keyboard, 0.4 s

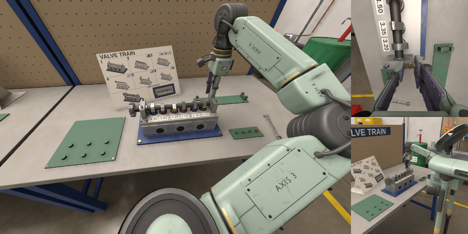R 160 283 445, 0 100 0, -9 0 100, 20. Base. Head -7 45. Camera 459, 0 70 71, 100 0 0

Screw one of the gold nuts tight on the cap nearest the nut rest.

> d1 s1 q50
